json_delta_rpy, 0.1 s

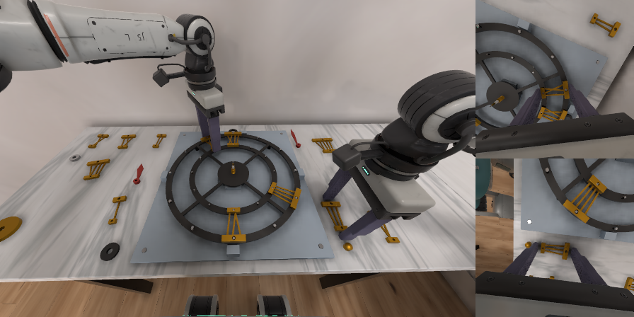R 310 -226 14, 0 0 -100, 100 -1 0, 82. L 533 83 45, 0 0 -100, 85 53 0, 67. Base. Head 0 46. Camera 150 0 358, 70 0 -72, 0 -100 0

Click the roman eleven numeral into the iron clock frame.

{"right": {"grip": 0.45}, "left": {"position": {"x": 0.0, "y": 0.0, "z": -5.0}, "grip": 0.45}}
